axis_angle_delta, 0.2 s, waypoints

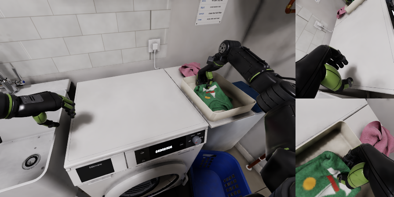R 553 -510 888, -30 -9 -95, 92 25 -32, 23, tips 15 28 124, 21 66 125, 4 66 125, -12 66 122, -28 68 109. L 449 158 976, 22 -5 -97, -45 88 -15, 35, tips 15 -22 124, 21 -72 125, 4 -71 125, -12 -72 122, -27 -74 109. Base. Head -18 42. Camera 102 -27 1317, 71 -23 -67, -31 -95 0

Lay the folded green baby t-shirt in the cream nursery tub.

right position: 0.0 0.0 0.3; rotation: 0.38 -0.92 -0.02 1.6; gripper: 2.9; thumb: 0.0 -0.3 0.0; index: 0.0 0.3 0.0; middle: 0.0 0.3 0.0; ring: 0.0 0.3 0.0; little: 0.0 0.3 0.0
left position: 0.0 0.0 0.0; rotation: -0.99 -0.09 -0.06 0.1; gripper: 3.5; thumb: 0.0 0.0 0.0; middle: 0.0 0.0 0.0; ring: 0.0 0.0 0.0; little: 0.0 0.0 0.0
base: 0.0 0.0 0.0
